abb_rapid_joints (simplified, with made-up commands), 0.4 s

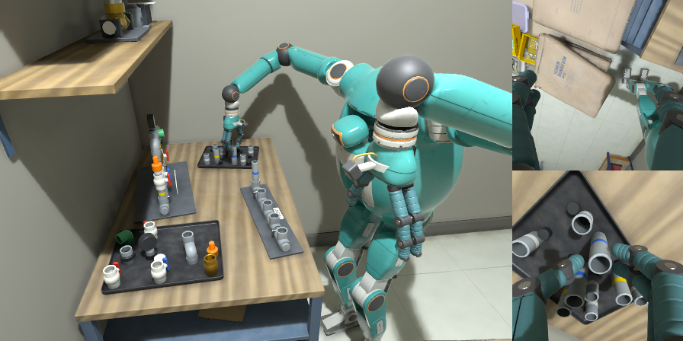R joints 53 96 -66 100 96 -66 -13, 379 -496 89, 1 1 -100, 87 50 1, 30, tips 0 -24 145, 12 23 147, -12 24 146. L joints 89 91 -56 84 -77 111 -73, 428 467 378, 0 0 -100, 0 -100 0, 126, tips 0 75 145, 12 -74 147, -12 -74 147. Torso joints 481. Base. Camera 782 833 745, -31 -82 -49, -93 37 -3
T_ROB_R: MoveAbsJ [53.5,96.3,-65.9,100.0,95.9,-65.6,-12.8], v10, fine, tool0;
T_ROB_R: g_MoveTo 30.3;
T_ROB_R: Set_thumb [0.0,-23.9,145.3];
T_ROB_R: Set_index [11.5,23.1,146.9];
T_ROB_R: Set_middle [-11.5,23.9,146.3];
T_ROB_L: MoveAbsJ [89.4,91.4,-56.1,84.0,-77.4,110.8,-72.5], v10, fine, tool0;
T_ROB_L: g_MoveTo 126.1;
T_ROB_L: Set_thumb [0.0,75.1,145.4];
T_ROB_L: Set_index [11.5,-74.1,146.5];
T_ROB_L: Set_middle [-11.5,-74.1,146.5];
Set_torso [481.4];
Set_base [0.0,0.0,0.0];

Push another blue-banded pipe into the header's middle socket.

T_ROB_R: g_MoveTo 3.5;
T_ROB_R: Set_thumb [0.0,-13.0,143.1];
T_ROB_R: Set_index [11.5,11.5,144.8];
T_ROB_R: Set_middle [-11.5,11.7,145.1];
Set_base [-0.1,0.0,0.0];
